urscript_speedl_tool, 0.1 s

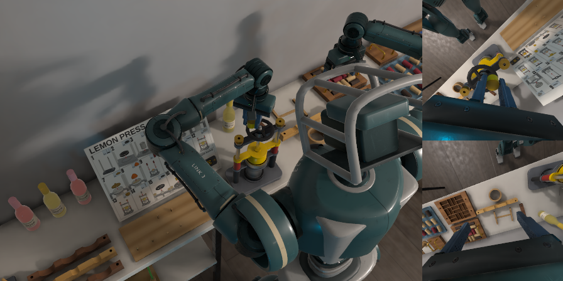R 412 990 968, 0 100 0, -90 0 -44, 102. L 113 979 770, -1 100 0, -92 -1 40, 25. Base. Camera 1321, -1 81 58, 100 1 0

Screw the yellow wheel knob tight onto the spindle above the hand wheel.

speedl(in_tool([0.000, 0.000, 0.000, 0.00, 0.00, 0.00]), a=5) # right
rq_move(19) # right
speedl(in_tool([-0.064, -0.045, 0.038, 0.00, 0.00, 0.00]), a=5) # left
rq_move(222) # left
set_base([0.000, 0.000, 0.00])
